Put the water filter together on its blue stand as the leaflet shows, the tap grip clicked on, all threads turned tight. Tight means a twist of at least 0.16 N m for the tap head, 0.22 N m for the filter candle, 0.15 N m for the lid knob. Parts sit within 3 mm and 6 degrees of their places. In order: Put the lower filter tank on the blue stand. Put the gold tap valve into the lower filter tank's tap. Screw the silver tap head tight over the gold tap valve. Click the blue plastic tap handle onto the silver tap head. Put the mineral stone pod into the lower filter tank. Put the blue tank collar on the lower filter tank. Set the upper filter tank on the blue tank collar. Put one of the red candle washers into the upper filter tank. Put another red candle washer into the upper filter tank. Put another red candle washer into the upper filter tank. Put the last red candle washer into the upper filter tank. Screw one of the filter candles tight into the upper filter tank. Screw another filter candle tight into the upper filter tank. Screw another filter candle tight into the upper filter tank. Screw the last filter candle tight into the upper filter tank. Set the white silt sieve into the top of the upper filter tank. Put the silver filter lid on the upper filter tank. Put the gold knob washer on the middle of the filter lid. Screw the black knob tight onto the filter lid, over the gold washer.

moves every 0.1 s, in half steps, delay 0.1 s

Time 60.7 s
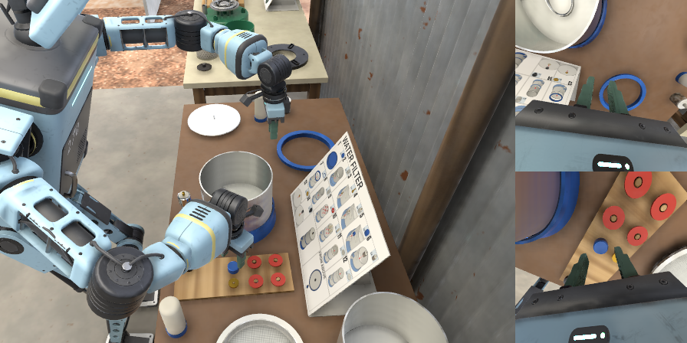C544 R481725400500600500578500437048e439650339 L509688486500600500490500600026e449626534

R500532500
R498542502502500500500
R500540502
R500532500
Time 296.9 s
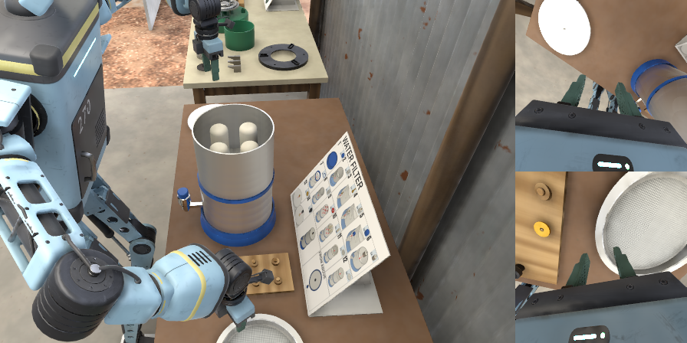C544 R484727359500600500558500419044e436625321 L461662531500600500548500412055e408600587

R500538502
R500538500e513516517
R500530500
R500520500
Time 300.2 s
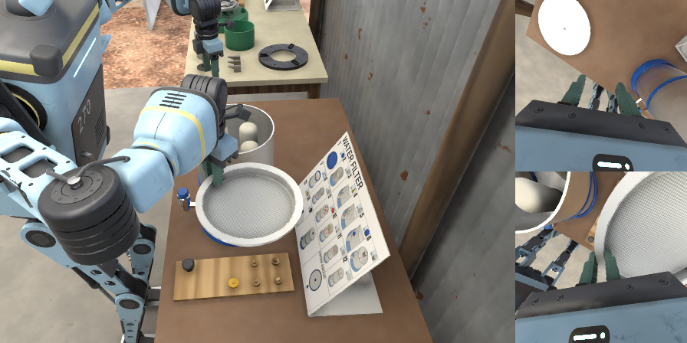C544 R474649404500600500577500437014e447593331 L461662531500600500548500412055e408600587

R479458604500484500500e546468585
R478482612500482500500e547480597
R476496614500480500500e545488603
R476496610500482500500e535490602
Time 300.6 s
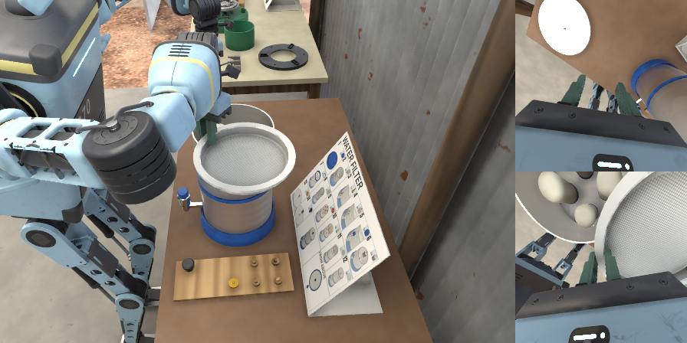C544 R470641428500600500585500447014e457586349 L461662531500600500548500412055e408600587

R477498600500484500500e527494594
R482496587502486498500e516492583
R485504571502488500500
R488504557502492500500
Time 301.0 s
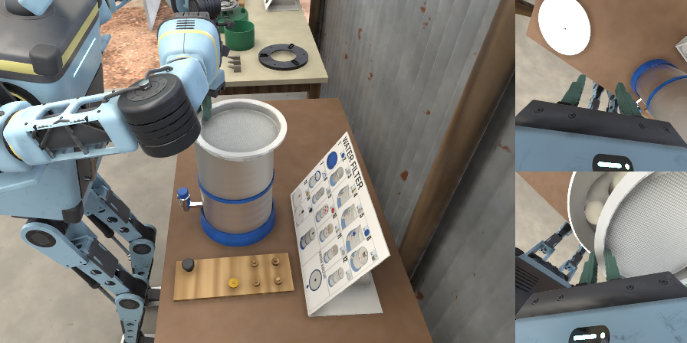C544 R465641449500600500590500457014e463585370 L461662531500600500548500412055e408600587

R491510539500494500500
R496510524500496498500
R499506512
hold
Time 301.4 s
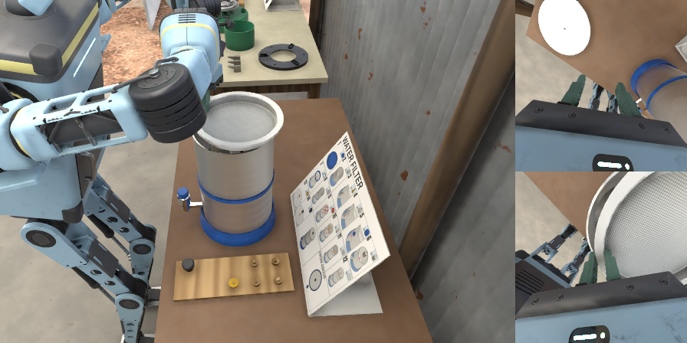C544 R464643456500600500592500461014e464585379 L461662531500600500548500412055e408600587

hold
hold
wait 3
R489504511498500498500
R479510521
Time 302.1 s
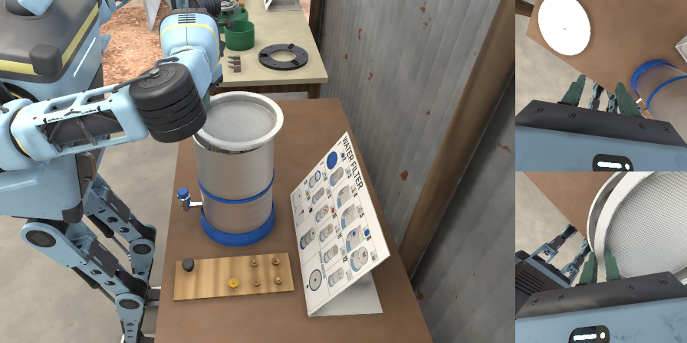C544 R463643457500600500592500461014e464586380 L461662531500600500548500412055e408600587

R482516523498500496500
R489520517
R494522506
R498520500
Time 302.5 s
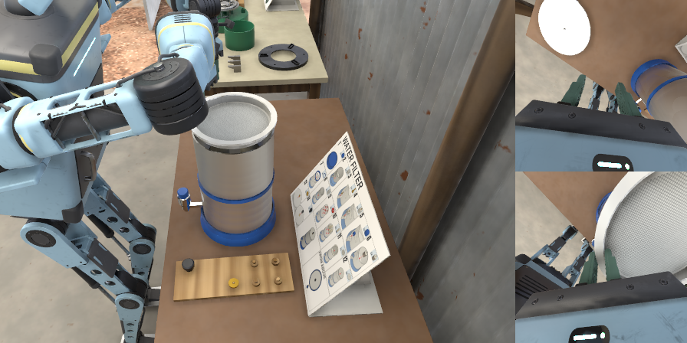C544 R460647461502600499592498461014e465586385 L461662531500600500548500412055e408600587

R500520500
R500518500
R498518500
R500518500
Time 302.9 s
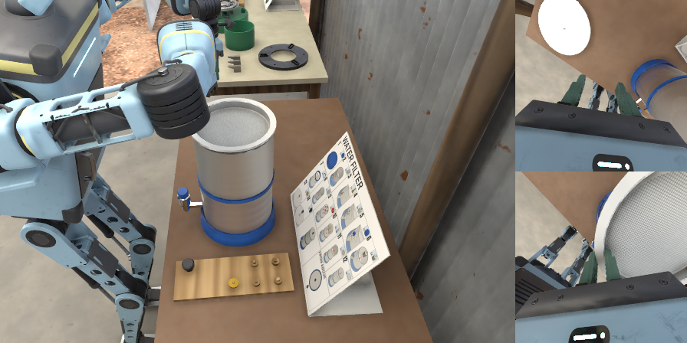C544 R460651461501600499592498461014e465589385 L461662531500600500548500412055e408600587

R500514500
R500508500
R500504500
hold
